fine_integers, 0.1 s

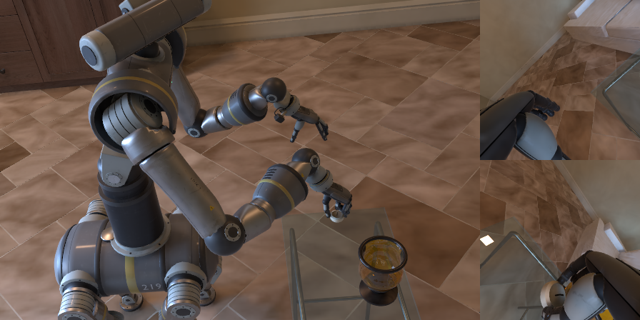R 633 -140 740, -8 -18 -98, 100 0 -8, 20, tips 13 17 104, 13 62 105, 5 38 53, -8 34 48, -18 35 43. L 586 115 815, 0 0 -100, -100 0 0, 81, tips 13 10 103, 18 -89 104, 3 -89 105, -11 -90 102, -24 -88 86. Camera 440 -1170 1816, -4 77 -64, 100 -2 -9
63335,-14047,74017,21565,21705,-2808,2038,1312,1664,10428,1286,6168,10544,526,3757,5315,-808,3432,4763,-1815,3467,4323,58612,11538,81495,22213,-22209,-1,8060,1260,1031,10331,1775,-8900,10427,337,-8950,10526,-1056,-9013,10209,-2359,-8788,8574

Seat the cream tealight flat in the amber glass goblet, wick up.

65915,-18097,75917,21722,21700,-2911,484,1429,3068,10126,1407,4690,10254,526,3760,5300,-812,3443,4735,-1765,3395,4380,58637,11547,81513,22213,-22208,-6,8060,1260,1031,10331,1775,-8900,10427,337,-8950,10526,-1056,-9013,10209,-2359,-8788,8574
